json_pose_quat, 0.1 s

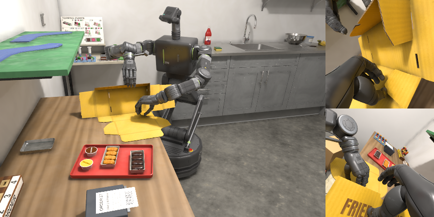R 638 -3 171, 20 13 -97, 80 55 24, 66, tips 15 5 124, 21 86 125, 4 86 125, -12 87 122, -28 89 109. L 671 76 30, 6 -36 -93, -15 92 -36, 16, tips 15 -31 124, 21 -62 126, 4 -62 125, -12 -62 122, -28 -65 110. Base. Camera 1689 670 595, -82 -38 -42, -43 90 2
{"right": {"position": [0.638, -0.003, 0.171], "rotation": [0.056, 0.464, 0.878, 0.106], "gripper": 0.066, "thumb": [0.015, 0.005, 0.124], "index": [0.021, 0.086, 0.125], "middle": [0.004, 0.086, 0.125], "ring": [-0.012, 0.087, 0.122], "little": [-0.028, 0.089, 0.109]}, "left": {"position": [0.671, 0.076, 0.030], "rotation": [0.014, -0.079, 0.979, -0.185], "gripper": 0.016, "thumb": [0.015, -0.031, 0.124], "index": [0.021, -0.062, 0.126], "middle": [0.004, -0.062, 0.125], "ring": [-0.012, -0.062, 0.122], "little": [-0.028, -0.065, 0.110]}, "base": [0.000, 0.000, 0.000]}

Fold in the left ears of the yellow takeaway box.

{"right": {"position": [0.658, 0.020, 0.178], "rotation": [0.067, 0.497, 0.857, 0.116], "gripper": 0.049, "thumb": [0.019, 0.012, 0.125], "index": [0.021, 0.087, 0.125], "little": [-0.027, 0.089, 0.109]}, "left": {"position": [0.671, 0.077, 0.019], "rotation": [0.013, -0.082, 0.980, -0.183], "gripper": 0.029, "thumb": [0.013, -0.018, 0.127], "little": [-0.028, -0.064, 0.110]}}
